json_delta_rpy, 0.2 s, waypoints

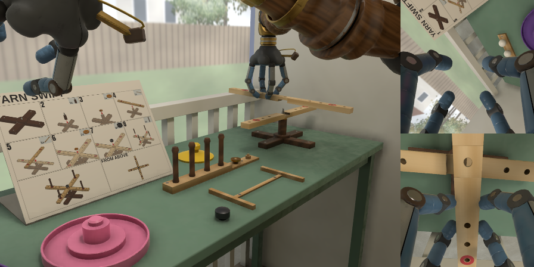R 623 -560 182, 0 2 -100, 72 70 1, 48, tips 0 -35 177, 34 2 177, 3 33 177, -32 -3 177. L 504 420 357, 81 0 -58, -57 -14 -81, 70, tips 0 45 179, 45 0 179, 0 -45 179, -45 0 179. Base. Camera -20 666 382, 60 -76 -25, -79 -62 0

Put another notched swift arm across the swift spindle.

{"right": {"position": {"x": 9.4, "y": -25.2, "z": -22.1}, "rotation": {"roll": -1.0, "pitch": -0.2, "yaw": -4.5}, "grip": 0.17, "thumb": {"thumb_x": 0.5, "thumb_y": 8.9, "thumb_z": -3.7}, "index": {"index_x": -11.8, "index_y": -10.1, "index_z": -5.3}, "middle": {"middle_x": -10.6, "middle_y": -11.0, "middle_z": -5.0}, "ring": {"ring_x": 10.2, "ring_y": 10.8, "ring_z": -4.2}}, "left": {"position": {"x": 0.0, "y": -0.3, "z": 0.1}, "thumb": {"thumb_x": 0.0, "thumb_y": 0.5, "thumb_z": 0.6}, "index": {"index_x": -0.2, "index_y": 0.0, "index_z": 0.1}, "middle": {"middle_x": 0.0, "middle_y": -0.4, "middle_z": 0.4}, "ring": {"ring_x": -0.4, "ring_y": 0.0, "ring_z": 0.4}}, "base": {"forward": 0.0, "left": 0.1, "turn_left": 0.0}}
